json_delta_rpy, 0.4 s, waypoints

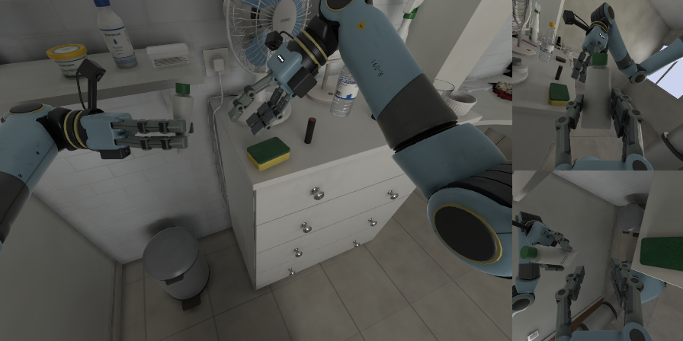R 484 -138 1101, 10 69 -72, 14 -72 -67, 46. L 476 -28 1113, -30 -95 -6, -87 25 42, 45. Head -21 46. Camera 146 -29 1334, 65 -25 -72, -37 -93 0

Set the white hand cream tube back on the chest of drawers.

{"right": {"position": {"x": -0.1, "y": 6.0, "z": 5.8}, "rotation": {"roll": -5.5, "pitch": -23.5, "yaw": 23.3}, "grip": 0.61}, "left": {"position": {"x": -1.8, "y": 0.8, "z": 9.5}, "rotation": {"roll": -7.1, "pitch": 7.1, "yaw": 2.5}, "grip": 0.35}}
